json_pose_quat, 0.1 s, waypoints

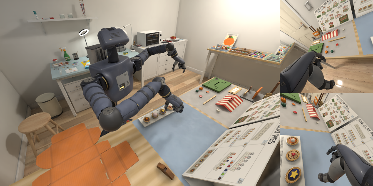R 513 5 107, 0 0 -100, 93 37 0, 47, tips 15 4 123, 15 89 124, 7 43 74, -10 40 66, -21 39 60. L 381 450 172, 0 0 -100, -98 -20 0, 47, tips 15 -4 123, 15 -89 124, 6 -43 74, -10 -40 66, -22 -39 60. Base. Camera 650 -549 621, -47 67 -57, 83 56 -3
{"right": {"position": [0.513, 0.005, 0.107], "rotation": [0.001, -0.560, -0.828, 0.000], "gripper": 0.047, "thumb": [0.015, 0.004, 0.123], "index": [0.015, 0.089, 0.124], "middle": [0.007, 0.043, 0.074], "ring": [-0.010, 0.040, 0.066], "little": [-0.021, 0.039, 0.060]}, "left": {"position": [0.381, 0.450, 0.172], "rotation": [0.001, 0.776, -0.631, 0.002], "gripper": 0.047, "thumb": [0.015, -0.004, 0.123], "index": [0.015, -0.089, 0.124], "middle": [0.006, -0.043, 0.074], "ring": [-0.010, -0.040, 0.066], "little": [-0.022, -0.039, 0.060]}, "base": [0.000, 0.000, 0.000]}

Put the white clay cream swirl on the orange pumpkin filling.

{"done": true}
